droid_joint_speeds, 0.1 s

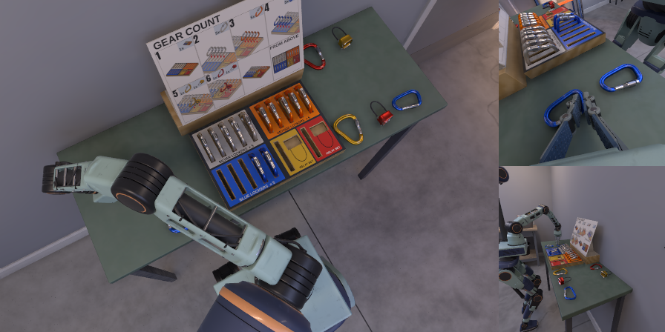R joints -31 60 14 74 -33 91 162, 438 194 25, -21 -68 -70, -96 28 1, 8. Torso joints 354. Base. Camera 30 93 1143, 28 -15 -95, -47 -88 0

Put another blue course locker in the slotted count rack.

[-0.01, -0.10, 0.00, 0.00, 0.03, 0.09, -0.04, 1.00, 0.001, 0.000, 0.000, 0.00]
